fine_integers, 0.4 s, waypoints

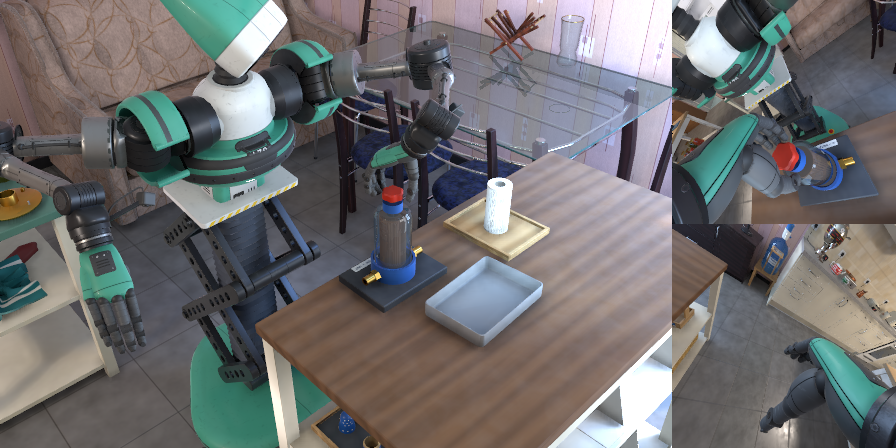R 370 -449 210, 0 1 -100, 97 -25 0, 96, tips 15 -12 123, 21 106 124, 4 106 125, -13 107 122, -28 104 102. L 422 133 230, 1 -1 -100, 98 19 1, 55, tips 15 -12 124, 22 -81 125, 4 -82 125, -12 -82 122, -28 -84 109. Base. Camera 1259 -702 968, -64 52 -57, 65 76 -5
36972,-44897,21011,-24775,-19259,-69,9600,1497,-1205,12306,2110,10566,12424,396,10633,12532,-1253,10669,12162,-2814,10436,10222,42206,13306,23007,19912,24145,-28,5464,1546,-1179,12394,2154,-8108,12546,447,-8178,12494,-1249,-8191,12186,-2779,-8354,10947,0,0,0

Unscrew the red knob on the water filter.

36971,-44900,21053,-24771,-19260,-83,9600,1492,-1200,12307,2112,10562,12425,393,10631,12533,-1256,10666,12164,-2816,10434,10224,42537,13106,23109,28114,13895,-25,5472,1556,-1122,12394,2156,-8104,12548,434,-8204,12548,-1248,-8205,12187,-2735,-8292,10948,-9,-6,-4
